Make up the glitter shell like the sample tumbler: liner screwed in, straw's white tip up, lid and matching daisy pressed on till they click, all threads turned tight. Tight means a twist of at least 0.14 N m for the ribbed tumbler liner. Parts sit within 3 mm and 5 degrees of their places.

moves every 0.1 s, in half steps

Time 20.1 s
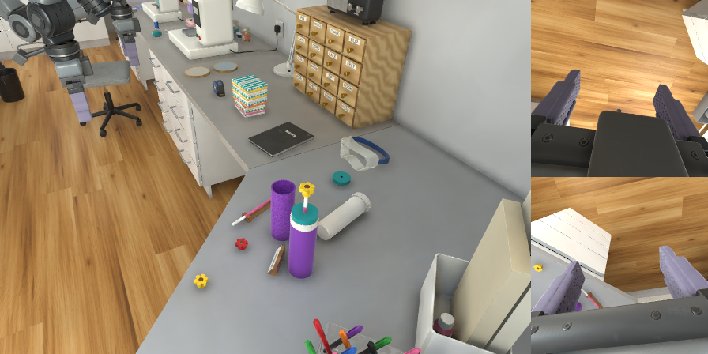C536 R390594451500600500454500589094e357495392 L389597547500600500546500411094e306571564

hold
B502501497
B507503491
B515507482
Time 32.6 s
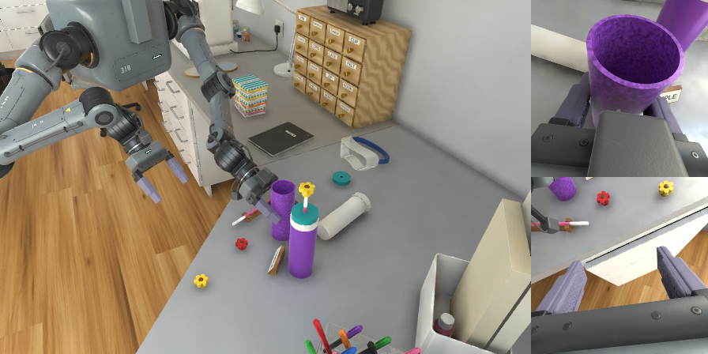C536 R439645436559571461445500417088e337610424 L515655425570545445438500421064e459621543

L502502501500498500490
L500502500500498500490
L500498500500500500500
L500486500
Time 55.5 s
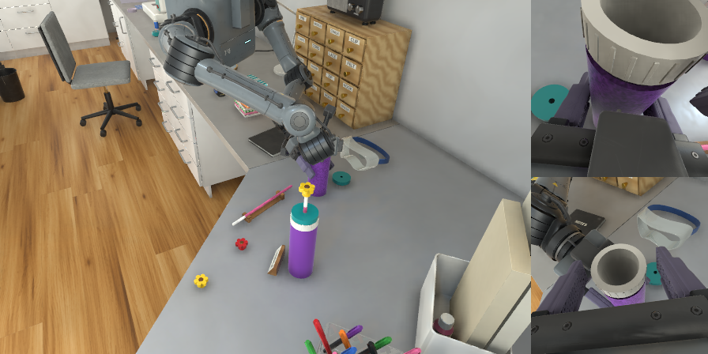C536 R541632475519553583598500478086e458562456 L543655470551546427418500443065e532635597

R497502495433488514500
R498500496433488514500e531418538
R498500496433488511500e530442534
R500498497434486509500e525460527
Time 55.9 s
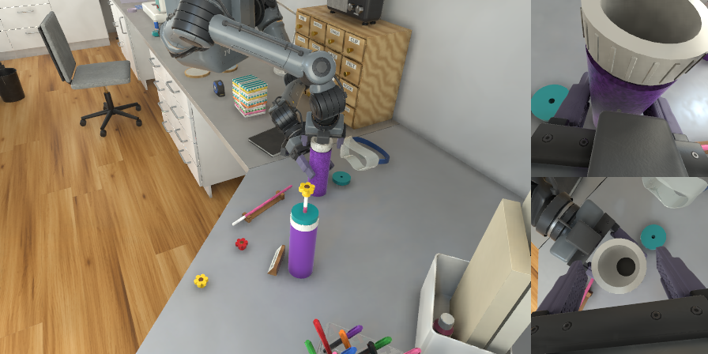C536 R541632474507588548599500487086e464544464 L543655470551546427418500443065e532635597

R500498497435488508500e524470524
R501498498441490507500e525478523
R500498500455490503500
R500498500470494502500
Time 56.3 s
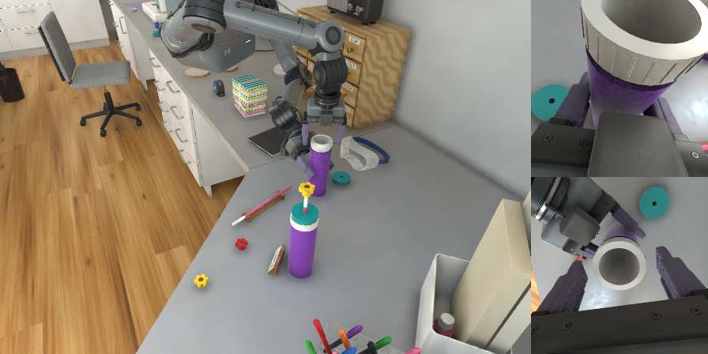C536 R541631474500600507600500495086e469538468 L543655470551546427418500443065e532635597

R500500500485498503500
hold
hold
R500500500
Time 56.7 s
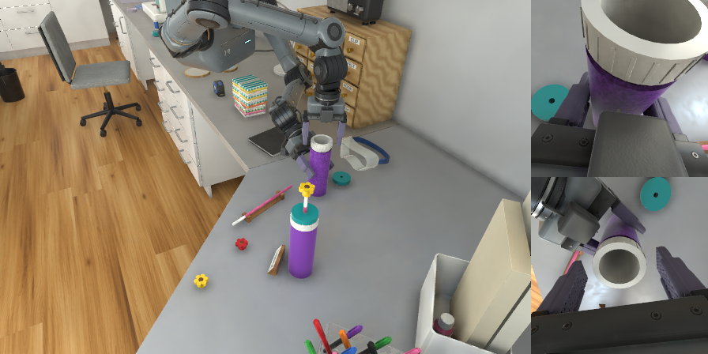C536 R541631474499600500600501496086e471537470 L543655470551546427418500443065e532635597

R500500500501500498460
R500500500500500500460
R500498500500500500460
R500498500500500500460
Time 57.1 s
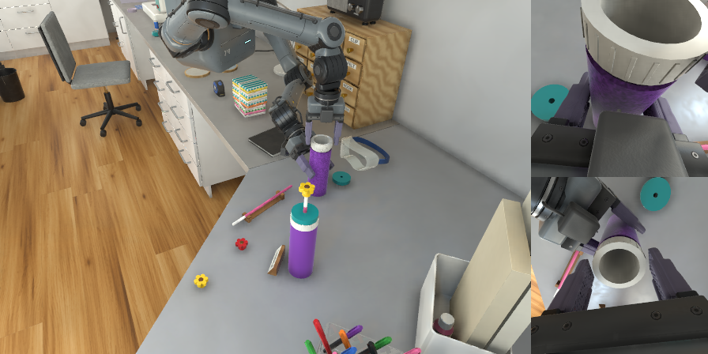C536 R541631474499600500600501496062e470537470 L543655470551546427418500443065e532635597

R500500500500500500460
R500500500500500500490
R500500500500500500490
R500500500500518500490
R500500500500542500500
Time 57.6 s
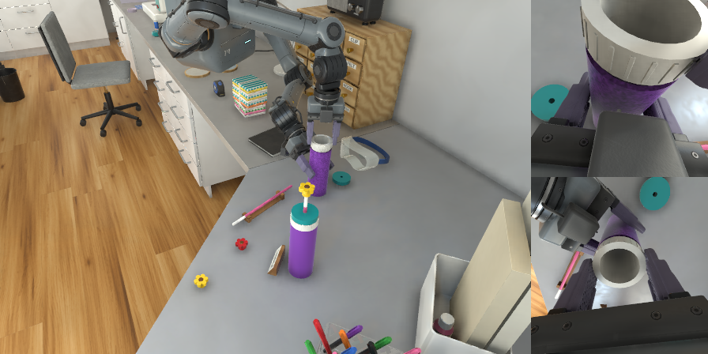C536 R541631474499600500600501494060e470537470 L543655470551546427418500443065e532635597

R500500500500570500500
R500500500500592500500
R500500500500602500500
R500500500500606500500
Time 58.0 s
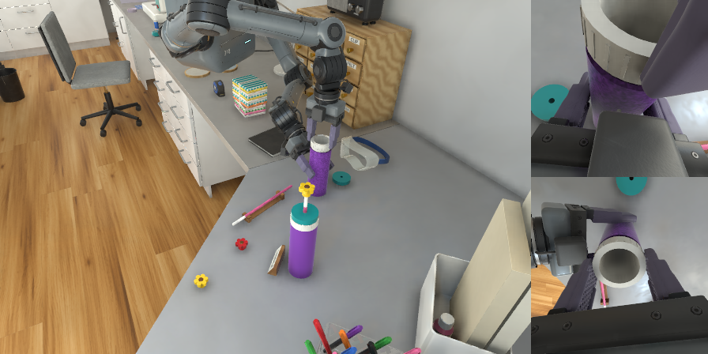C536 R541631474499600500574501433060e470541467 L543655470551546427418500443065e532635598

R500500500500606500500
R500500500500606500500e500504497
R500500500500606500500
R500500500500604500500e498502499
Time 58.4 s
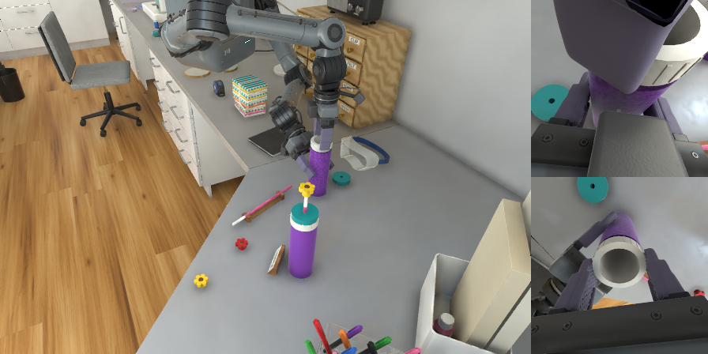C536 R541631474500600501503501400060e469544466 L543655470551546427418500443065e532635597

R500500500500606500500e500494503
R500500500500606500500
R500500500500606500500e503504500
R501500498500606500500e502496504
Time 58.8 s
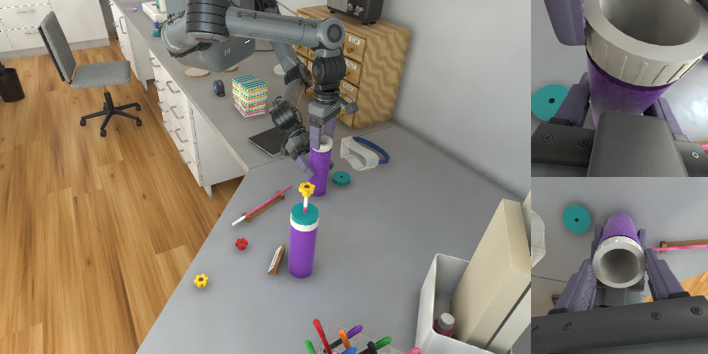C536 R541631474500600501430501429060e469544466 L543655470551546427418500443065e532635597

R501500498500606500500
R500500500500606500500e502498501
R500500500500606500500
R500500500500604500500e501504498
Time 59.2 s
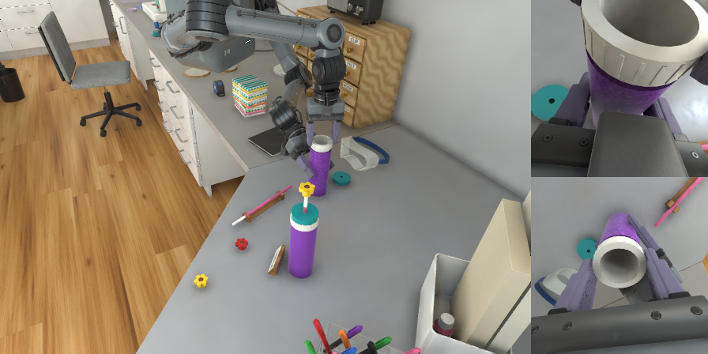C536 R541631474501600500400501502060e469544466 L543655470551546427418500443065e532635597

R500500500500604500500e502494504
R500500500500606500500
R500500500500606500500e503502500
R501500498500604500500e503494502
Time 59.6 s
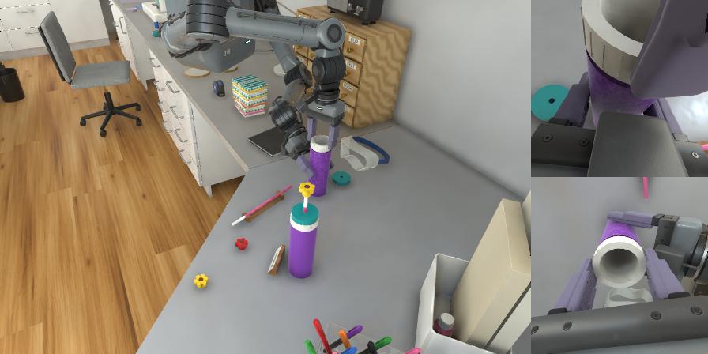C536 R541631474501600500425501566060e469544466 L543655470551546427418500443065e532635597

R498500499500588500500
R498500499500568500500
R500500500500538500500
R500500500500514500500
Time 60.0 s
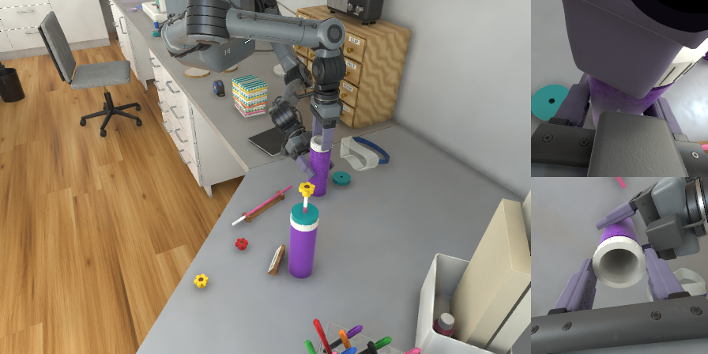C536 R541631474500600500476501597060e469545465 L543655470551546427418500443065e532635597

hold
hold
R500500500500522500500e501484508
R500500500500550500500
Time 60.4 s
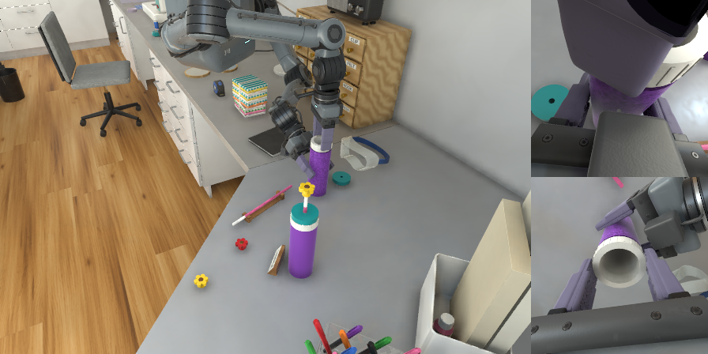C536 R541631474500600500480501598060e469544466 L543655470551546427418500443065e532635597

R500500500500576500500e502500501
R500500500500594500500e502498501
R498500499500602500500e502498501
R500500500500602500500
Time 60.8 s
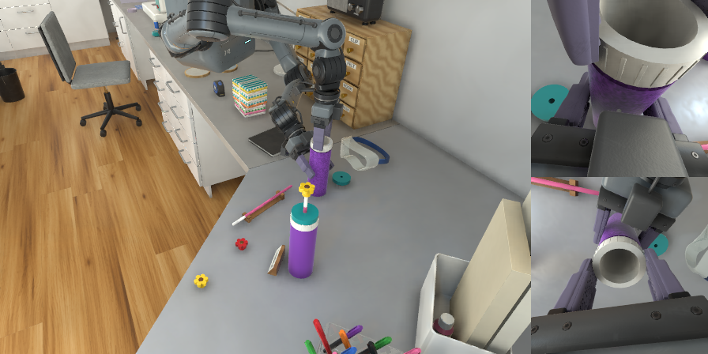C536 R541632474500600499549501587060e469544466 L543655470551546427418500443065e532635597

R500500500500584500500e501510496
R500500500500560500500
R500500500500534500500
hold
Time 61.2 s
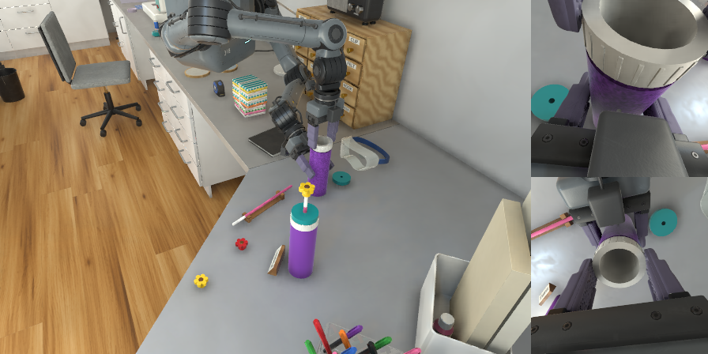C536 R541632474500600499584501555060e470546465 L543655470551546427418500443065e532635598

hold
R500500500500500500524
hold
hold
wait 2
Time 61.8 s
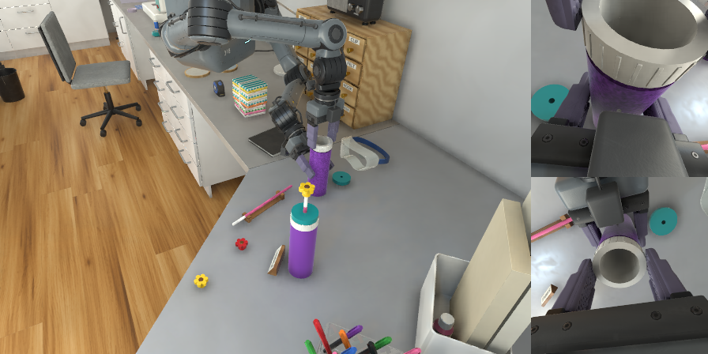C536 R541632474500600499584501554070e470546465 L543655470551546427418500443065e532635598

hold
hold
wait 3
R500500500500496500500
R500500500500476500500
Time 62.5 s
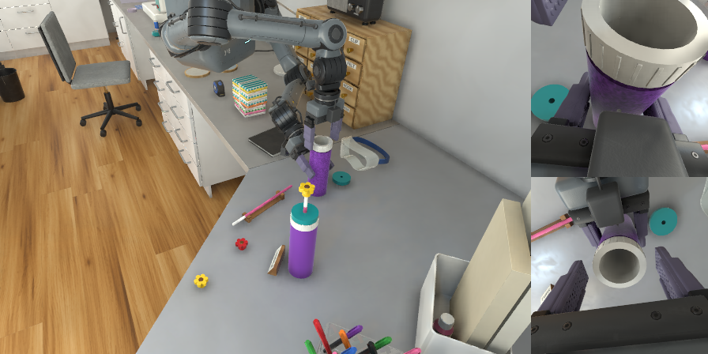C536 R541632474500600499583501555084e470546465 L543655470551546427418500443065e532635597

R500500500500452500500
R500500500500428500500e499484507
R500500500500408500500
R500498500500400500500
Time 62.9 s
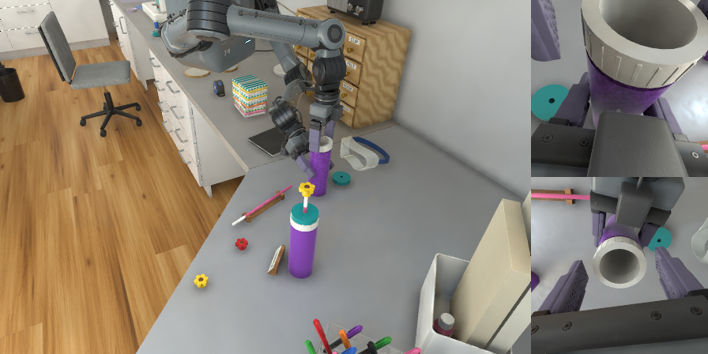C536 R541632474500600499545501589084e469543467 L543655470551546427418500443065e532635597

R500500500500398500500e503482510
R500500500500398500500
R500500500500398500500
R500500500500400500500
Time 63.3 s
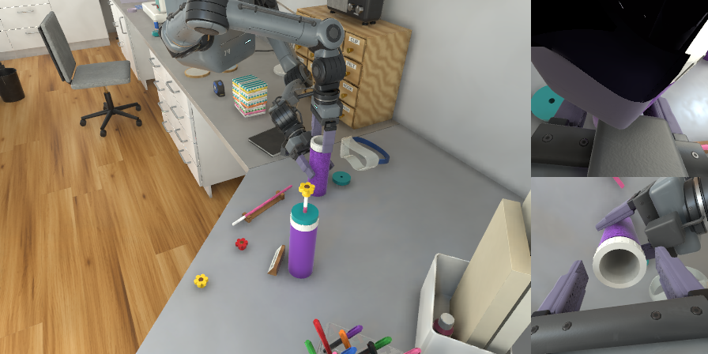C536 R541632474501600499469501595084e469540468 L543655470551546427418500443065e532635597

R500500500500400500500
R500500500500398500500e500496503
R500500500500398500500e500506497
R501500498500400500500
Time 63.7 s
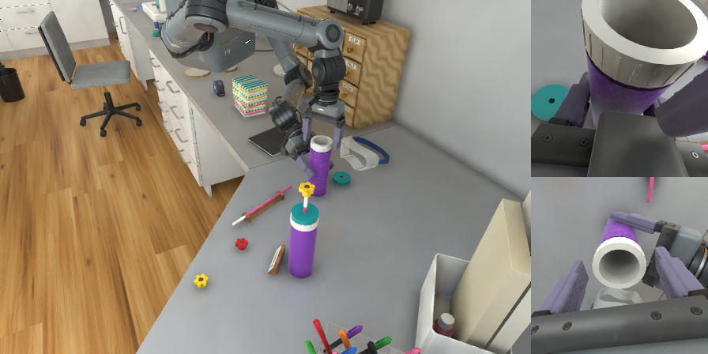C536 R541632474500600500411500546084e469539469 L543655470551546427418500443065e532635597

R501498498500400500500e502498501
R500498500500398500500
R499500502500398500500e500498500
R500500500500398500500e500506497
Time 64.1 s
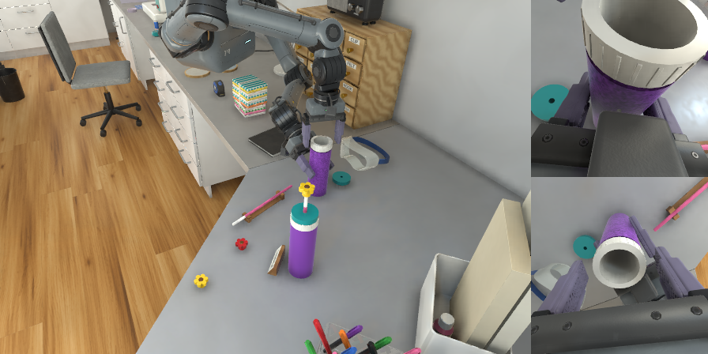C536 R541632473500600500402500481084e470538469 L543655470551546427418500443065e532635597

R500502500500398500500
R500500500500400500500e500502500
R500498500500400500500
R500500500500398500500e500502497
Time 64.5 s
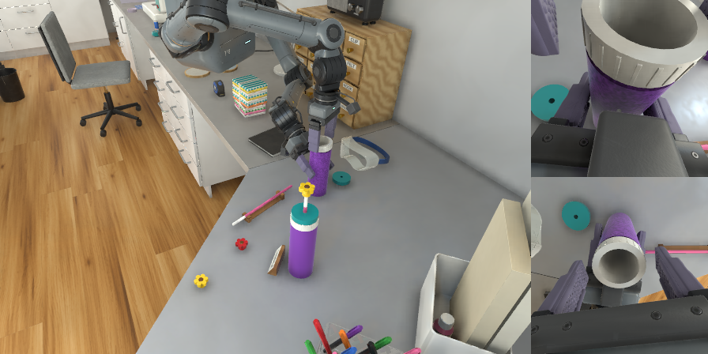C536 R541632473500600500451500413084e470538469 L543655470551546427418500443065e532635597

R502500501500398500500
R500502500500400500500e500500500
R500500500500400500500e498504499
R498500499500398500500
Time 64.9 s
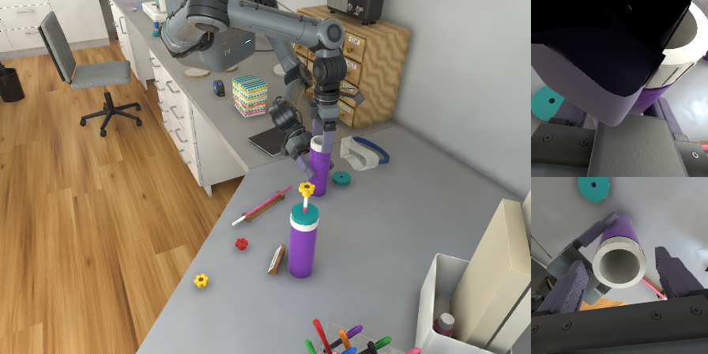C536 R541632474500600500517500401084e470539469 L543655470551546427418500443065e532635597

R500500500500398500500e498500499
R500498500500398500500
R500500500502398501500e500500500
R500500500500398500500e501504498
